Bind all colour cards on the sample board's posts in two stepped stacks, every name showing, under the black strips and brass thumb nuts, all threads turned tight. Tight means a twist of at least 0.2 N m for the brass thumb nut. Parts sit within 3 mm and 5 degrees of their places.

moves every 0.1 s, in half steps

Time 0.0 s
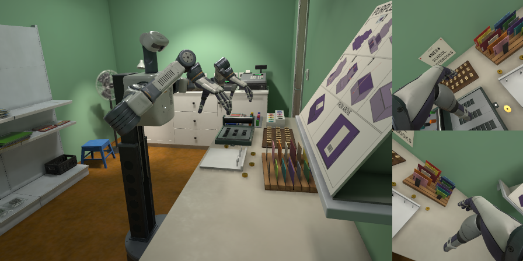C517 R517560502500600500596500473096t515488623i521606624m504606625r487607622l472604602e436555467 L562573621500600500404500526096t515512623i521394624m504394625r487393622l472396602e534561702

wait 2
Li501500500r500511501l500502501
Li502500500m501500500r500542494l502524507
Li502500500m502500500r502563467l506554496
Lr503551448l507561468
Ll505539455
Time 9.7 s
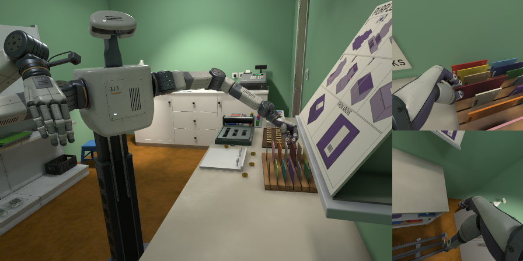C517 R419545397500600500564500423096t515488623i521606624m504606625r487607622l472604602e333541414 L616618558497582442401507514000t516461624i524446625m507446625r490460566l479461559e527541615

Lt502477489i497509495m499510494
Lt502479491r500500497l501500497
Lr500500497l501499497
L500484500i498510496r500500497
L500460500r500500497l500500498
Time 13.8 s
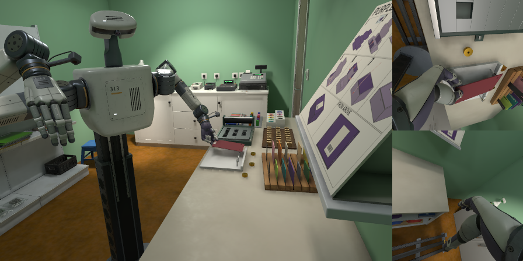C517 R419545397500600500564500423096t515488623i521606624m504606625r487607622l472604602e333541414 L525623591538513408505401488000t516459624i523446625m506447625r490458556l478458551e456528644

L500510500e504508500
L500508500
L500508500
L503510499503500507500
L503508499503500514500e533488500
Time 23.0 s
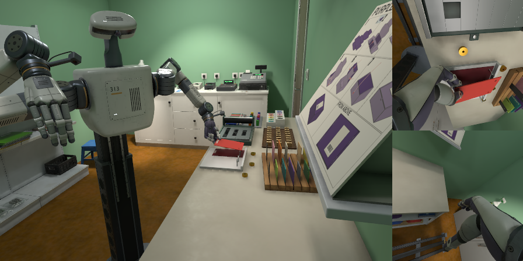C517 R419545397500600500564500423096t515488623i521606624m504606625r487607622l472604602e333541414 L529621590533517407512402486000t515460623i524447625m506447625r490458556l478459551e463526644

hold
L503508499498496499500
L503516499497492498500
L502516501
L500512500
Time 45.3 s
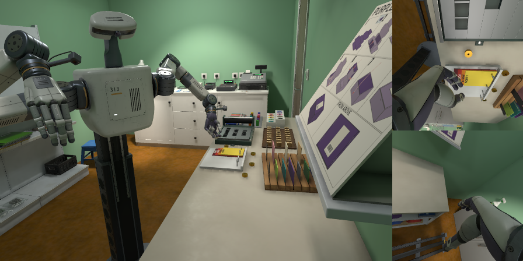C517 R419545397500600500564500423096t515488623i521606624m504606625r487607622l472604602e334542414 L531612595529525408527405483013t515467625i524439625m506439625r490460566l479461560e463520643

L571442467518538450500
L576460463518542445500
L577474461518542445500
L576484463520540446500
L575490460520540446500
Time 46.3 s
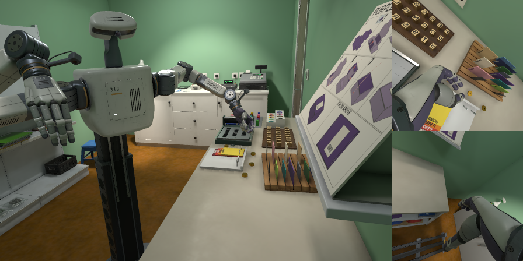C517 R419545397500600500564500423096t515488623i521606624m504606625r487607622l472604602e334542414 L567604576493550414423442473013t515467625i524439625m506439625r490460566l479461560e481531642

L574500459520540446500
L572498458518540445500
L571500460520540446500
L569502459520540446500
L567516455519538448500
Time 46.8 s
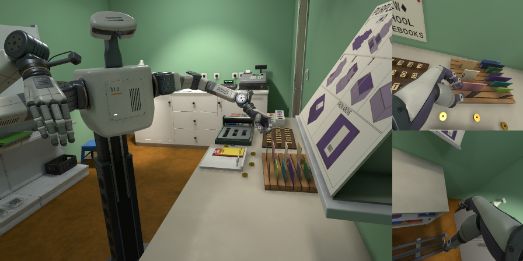C517 R419545397500600500564500423096t515488623i521606624m504606625r487607622l472604602e334542414 L586605566492568427401487500013t515467625i524439625m506439625r490460566l479461560e494544638

L561530453517534451500
L538542463512522470500
L514544474507510485500
L500532488
hold
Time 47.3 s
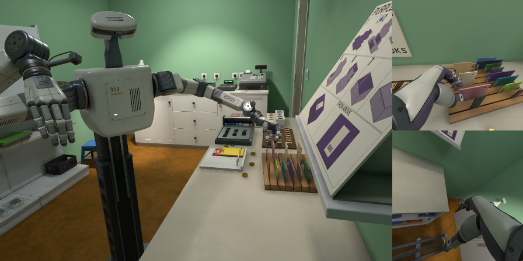C517 R420545397500600500564500423096t515488623i521606624m504606625r487607622l472604602e334542414 L593614559495574433401506513013t515467625i524439625m506439625r490460566l479461560e503554632

hold
hold
hold
L499516487t500494500i500505500m500505500
L498530477
L499526480t500494500i500505500m500505500
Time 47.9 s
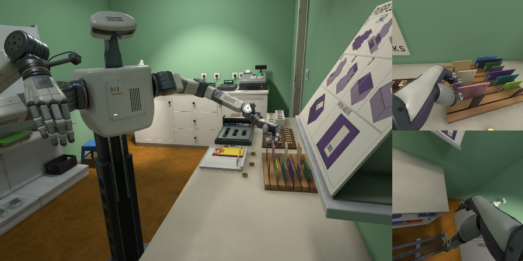C517 R419545397500600500564500423096t515488623i521606624m504606625r487607622l472604602e333542414 L592617557495574433401505513006t515463625i524443625m506443626r490460566l479461560e504555631

L501510491t500495500i500505500m500505500
Lt500495500i500505500m500505500
Lt500496498i499502499m500502499
Lt501488495i498504498m500504497r500500498l500499498
Lt502481492i498507496m499508495r500500497l500500497
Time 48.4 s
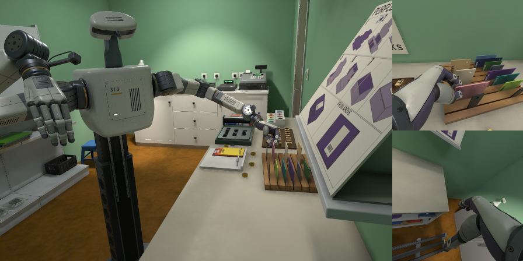C517 R419545397500600500564500423096t515488623i521606624m504606625r487607622l472604602e333542414 L592618556496574433401506513000t515460624i524446625m506446625r490460566l479461559e505555631

Lt502480492i498509496m499509495l501500497
L500496500r500500497l501500497
L500474500r500500497
L500446500l500500498
L498414499r500500497l500500498
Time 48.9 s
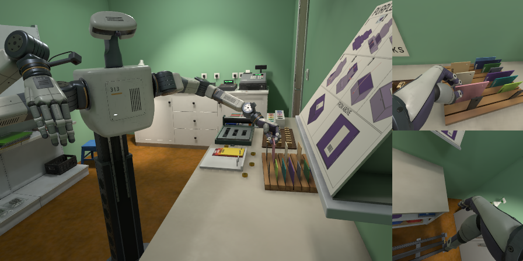C517 R420545397500600500564500423096t515488623i521606624m504606625r487607622l472604602e333542414 L593613556496574433401506513000t515459624i524446625m506446625r490460561l479461555e505552632

L498392499499500502500e482458517
L493378503497496505500r500499497l500499498
L486384510492490512500
L470426521487478527500
L453476532480464542500r499499498l500499499
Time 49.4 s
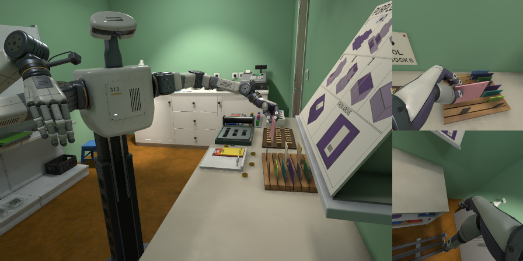C517 R419545397500600500564500423096t515488623i521606624m504606625r487607622l472604602e334542414 L589587557494571430400497505000t515459624i524446625m506446625r491459557l479460552e498541636

L442518539476456549500
L440538538475456550500e449476520
L437548538475456553500
L439548537475456553500
L439548537477456551500
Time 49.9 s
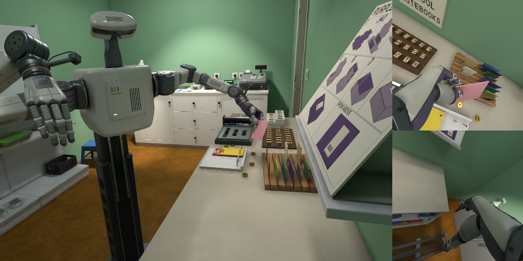C517 R419545397500600500564500423096t515488623i521606624m504606625r487607622l472604602e333541414 L574595566497552414416452474000t515459624i524446625m506446625r490458556l478459551e486533641

L439548537477456551500
L436548537477456551500
L437546536478458550500
L436548537477456551500
L439548537477456551500
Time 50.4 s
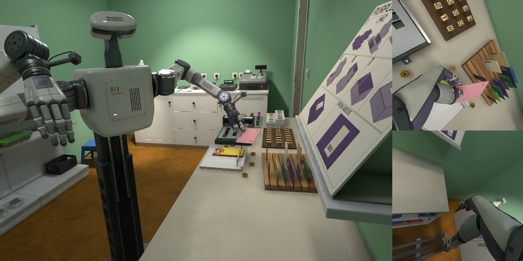C517 R419545397500600500564500423096t515488623i521606624m504606625r487607622l472604602e333541414 L558606575514535407460416463000t515459624i524446625m506446625r490458556l478459551e477528643

L437548536477456551500
L436548533478458550500
L436548533476458549500
L443544530478462545500
L455534526483470537500
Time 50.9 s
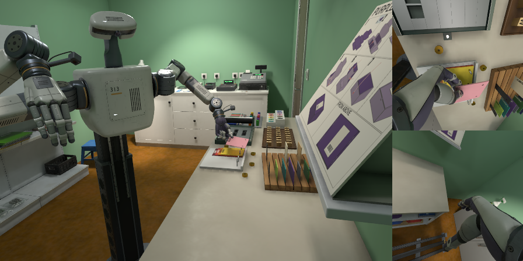C517 R419545397500600500564500423096t515488623i521606624m504606625r487607622l472604602e333541414 L543618584536526410512403477000t515459624i524446625m506446625r490458556l478459551e469529644

L469524518488480526500
L485512509494490513500
hold
hold
hold
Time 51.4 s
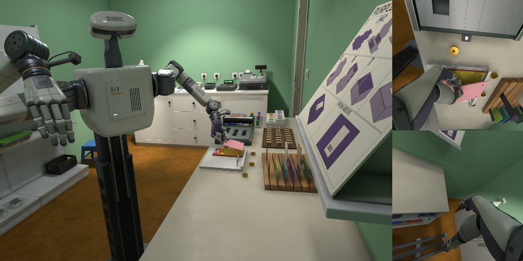C517 R419545397500600500564500423096t515488623i521606624m504606625r487607622l472604602e333541414 L539621586542525413525405484000t515459624i524446625m506446625r490458556l478459551e467529644

L501510498500500500500
L501518498498500499500
L501518498
L502512501
L500510500
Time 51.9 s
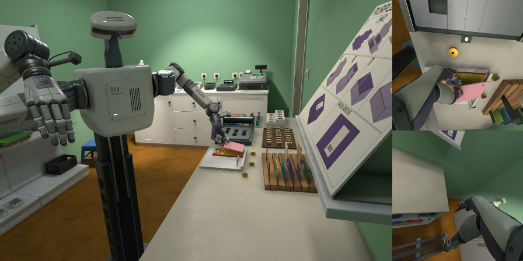C517 R420545397500600500564500423096t515488623i521606624m504606625r487607622l472604602e333541414 L540624586542524413525404485000t515459624i524446625m506446625r490458556l478459551e468532644

L500508500499500502500e500512500
L501508498501500506500e510504499
L501506498502498511500
L501504498
hold
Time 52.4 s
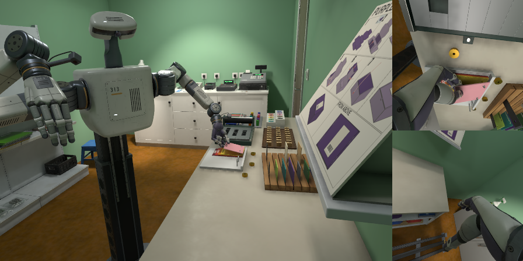C517 R420545397500600500564500423096t515488623i521606624m504606625r487607622l472604602e334542413 L540626586541527413530406485000t515459624i524446625m506446625r490458556l478459551e470532644

hold
hold
L499498502t501491497i499504499m500505498r500499500
L499496502t499500500i500501500m500501500r500500499
L500494500t500502500i500498500m500498500r500501500
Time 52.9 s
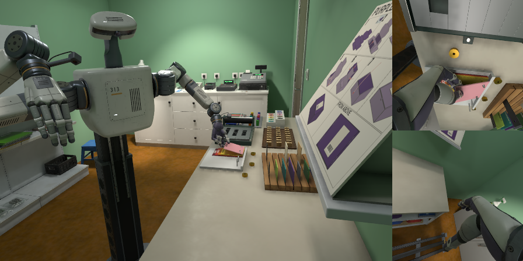C517 R420545397500600500564500423096t515488623i521606624m504606625r487607622l472604602e334542413 L540626586541527413530406485000t515461624i524446625m506445626r490458556l478459551e470532644

L500494500t500504500i500496500m500496500r500501500
L499494502t500506500i500493500m500494500r500501502l500501502
L495494504i500495500m500495500r500501504l500501504
L484494511l500501503
L472496518r500500506l501501505
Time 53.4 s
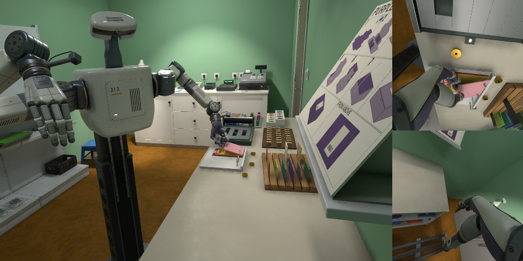C517 R420545397500600500564500423096t515488623i521606624m504606625r487607622l472604602e334542413 L538624587541527413530406485013t515467624i524439625m506439625r490460560l478460555e468531644

L461496525l501501504
L459494526r500500504l501501504
L467490526r500500502
L478482524r500500502l500500501
L487464520e480464494
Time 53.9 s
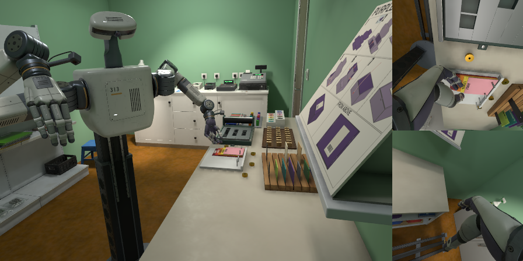C517 R419545397500600500564500423096t515488623i521606624m504606625r487607622l472604602e334542413 L530621594541527413530406485013t515467625i524439625m506439625r490460566l479461560e458528644

L498444515501502498500e502434489
L514416504504508493500e519406481
L533400493507516485500e532396473
L562422473514528471500e545434479
L591452458520540458500e558480492
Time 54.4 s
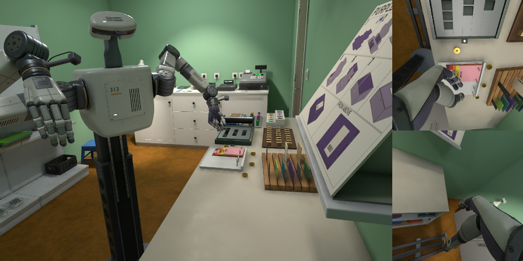C517 R419545396500600500564500423096t515488623i521606624m504606625r487607622l472604602e334542413 L538602592532529410513404474013t515467625i524439625m506439625r490460566l478461560e463508639

L605474451523544453500e567512500
L601480458522542455500
L576486466518534464500
L551490476511522476500
L525494487506510487500
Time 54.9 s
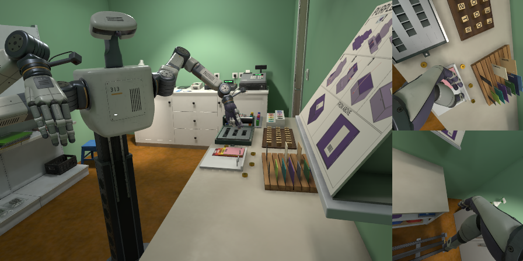C517 R420545397500600500564500423096t515488623i521606624m504606625r487607622l472604602e334542413 L557598583515536408475411461013t515467625i524439625m506439625r490460566l478461560e478511639

L508496495
hold
hold
hold
Lt500505501i500494502m500504497
Lt500518502i498479503m499514485
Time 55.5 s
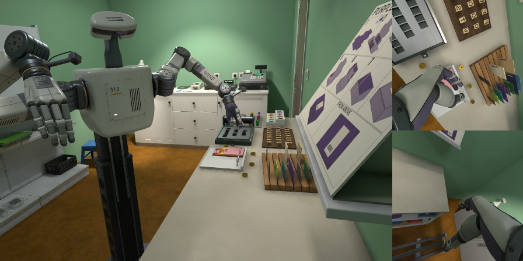C517 R420545397500600500564500423096t515488623i521606624m504606625r487607622l472604602e334542414 L557598583515537408474412461016t515470625i524435627m506441623r490460566l478461560e478511639

L500500500t500533501i496467501m499518468
Lt501535499i493465497m499511459
Lt500529496i493476495m501503468
Lm501499483
Lt500507498m501500493
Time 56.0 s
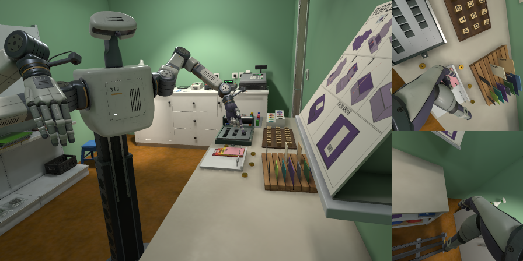C517 R419545397500600500564500423096t515488623i521606624m504606625r487607622l472604602e334542414 L557598583515537408474412461070t515511623i516396624m506456577r490460566l478461560e478511639

hold
Li500499500
hold
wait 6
L510502495503506495500t500496501i500508502
L523502491505510489500t500488502i500518502
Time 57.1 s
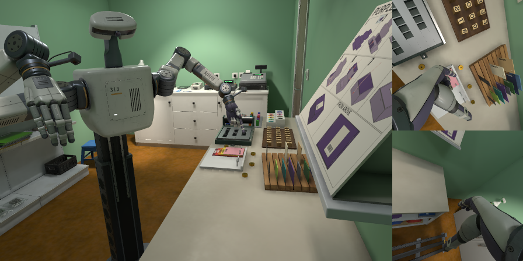C517 R419545397500600500564500423096t515488623i521606624m504606625r487607622l472604602e334542413 L558598582514537408471413460067t515510624i515399625m506456575r490460566l478461560e479511639

L532502487507514485500t500488501
L536502485508514484500t500487500i500512500
L543504480510518480500t500490500i500511500
L552504479512522477500t500489500i500511500
L558504476514526474500t500488500i500511500
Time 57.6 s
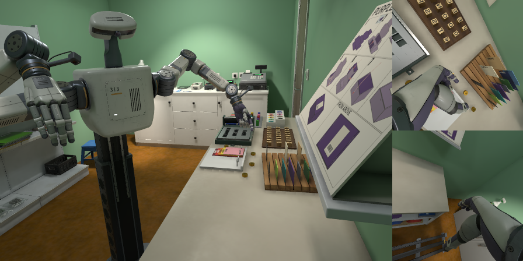C517 R419545397500600500564500423096t515488623i521606624m504606625r487607622l472604602e334542414 L569599578506544410451423460037t515491625i515421626m506456575r490460566l478461560e487515638

L558504473514526474500t500489500i500512500
L558504473513526473500t500490500i500512500
L557504475513524473500t500491500i500513500
L558504476514524471500t500490500i500506500
L558504473516526472500t500489500i500505500
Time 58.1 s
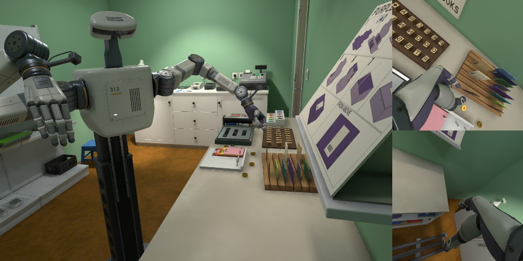C517 R419545397500600500564500423096t515488623i521606624m504606625r487607622l472604602e334542413 L584601571497554416425443466014t515475625i516437626m506456575r490460566l478461560e498522635

L559504471516526472500t500498499i500505499
L558506473514526474500t501489497i502515496m500500498r500500498l501499498
L557506475513526473500t500497499i500503499m500500499r500501500l501500500
L557504475513524473500t501487497i502509496m500500498r500500498l500500499
L558504473513524473500t499501501i499492502m500500501r500500501l500500501
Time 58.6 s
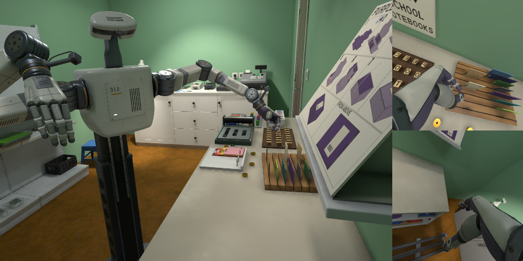C517 R419545397500600500564500423096t515488623i521606624m504606625r487607622l472604602e334542413 L598602565493566425408467480000t516463622i517448623m506456573r490460565l479461559e509530630

L558506473514526474500t500499500i500499500
L558504473516526472500t501493498i501506498m500500498r500499498l500499498
L555504473514526471500t500502501i499496501m500500501r500500501l500500501
L553508472513524473500m500500501r500500501l500500501
L553514472512524474500
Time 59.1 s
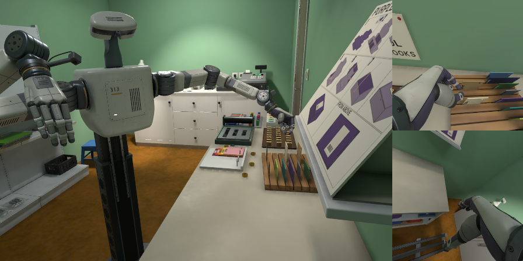C517 R419545397500600500564500423096t515488623i521606624m504606625r487607622l472604602e334542413 L613604558494576435400491499002t515466624i516441625m506456574r490460566l478461560e520537622

L549522472513522475500
L544526471512520477500
L531530477508514484500
L521530482505510489500
L509530489
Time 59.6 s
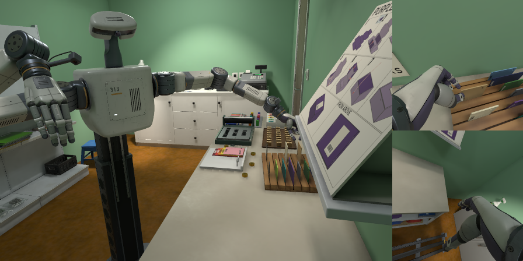C517 R420545397500600500564500423096t515488623i521606624m504606625r487607622l472604602e334542413 L622611552497581442401506514004t515467624i516440625m506456574r490460566l478461560e529540612

L504528490502502497500
L500518496
hold
hold
hold
L500506496t499496500i500504500
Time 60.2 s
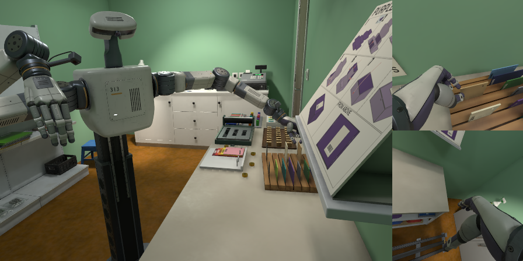C517 R419545397500600500564500423096t515488623i521606624m504606625r487607622l472604602e334542413 L622614552497582442401507514004t515467624i516440625m506456574r490460566l478461560e531540610

L499514490
L500520486t500496500e508508488
L500520486t500496500i500504500e504512490
L500518493t500496500i500504500e502514494
L499510497t500496500i500504500e498510499
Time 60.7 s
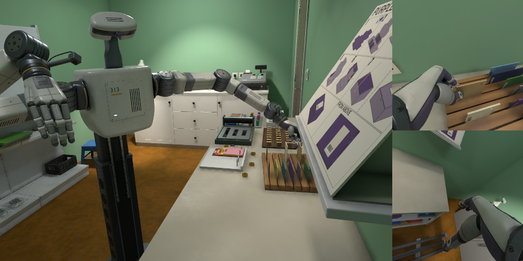C517 R419545397500600500564500423096t515488623i521606624m504606625r487607622l472604602e334542413 L622619549497582442401506514000t515461624i516445626m506456574r490460566l478461560e533543608

Lt500498499e500504500
Lt501491497i502510496m500500498r500500498l501500498
Lt502484493i503517492m500500497r500500497
Lt502481492i503518491m500500497l501500497
Lt502481492i503518492m500500497r500500497
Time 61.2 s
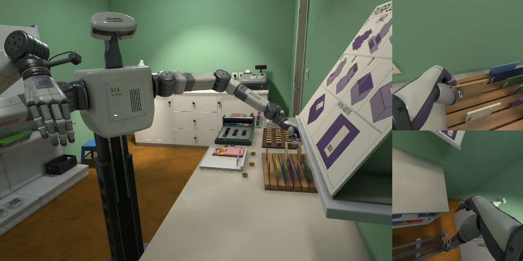C517 R420545397500600500564500423096t515488623i521606624m504606625r487607622l472604602e334542413 L622619549497582442401506514000t516459624i519447625m506456571r490460563l479461557e533543608

Lm500500497r500500497l501500498
L500488500t500482493m500500497r500500497l500500498
L500466500i500519491m500500497r500500497l500500498
L500434500
L499404502m500500497r500499497l500499498
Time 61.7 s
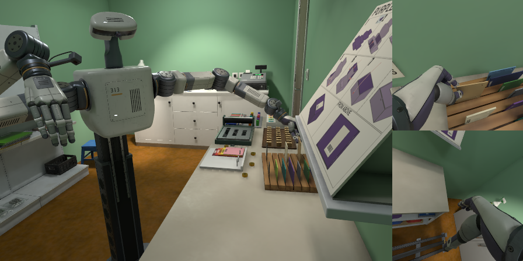C517 R420545397500600500564500423096t515488623i521606624m504606625r487607622l472604602e334542413 L622610549497582442401506514000t515459624i516447625m506456567r490460559l479460554e531541610

Re501500498 L490390505497496505500e473460535
Re501500498 L471392515490488515500t504482493i504518492m500500497l500499498e464448541
L449416527484476528500
L429462537480468539500m500499498r499499499l500499498
L415498543475462546500
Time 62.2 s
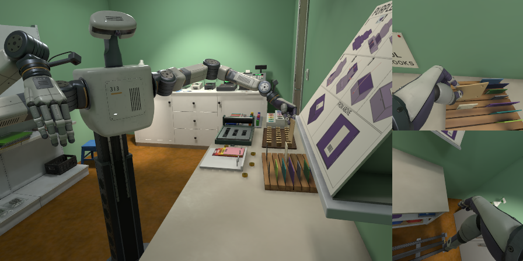C517 R419545397500600500564500423096t515488623i521606624m504606625r487607622l472604602e334542413 L610591555492573432401486496000t515459624i516447625m506455563r490459557l478459551e521528621

L410518544473460549500
L410524544472458551500r500499499
L410524544473458549500
L409524546473458549500
L407524545473460549500e438486534
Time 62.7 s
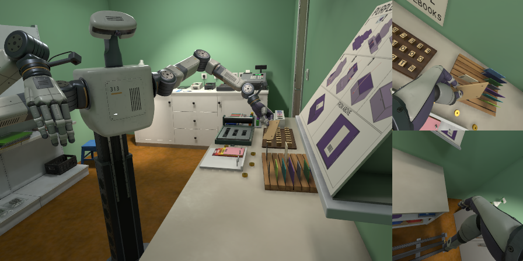C517 R420545397500600500564500423096t515488623i521606624m504606625r487607622l472604602e334542413 L586595565495551414423443471000t515459624i516447625m506455563r490458556l478458551e507516629

Re497496501 L408524543473460549500e430502538
L408524543473460549500e425510540
L407526545473460549500e424514537
L405532544473460549500e421520535
L405544541473462549500e427524529
